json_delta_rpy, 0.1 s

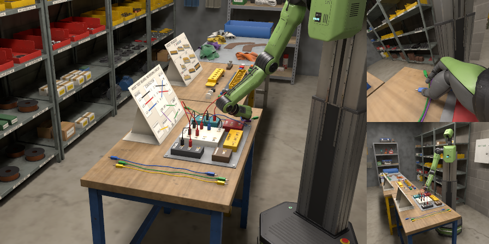R 192 -356 835, -47 -57 -67, -78 62 3, 8, tips 16 30 124, 16 63 126, 6 44 74, -10 40 66. Base. Camera 1644 1123 1676, -54 -74 -40, -81 58 1

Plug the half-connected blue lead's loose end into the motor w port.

{"arm": {"position": {"x": -1.1, "y": -1.4, "z": -0.8}, "rotation": {"roll": 0.0, "pitch": -0.5, "yaw": 0.5}}}
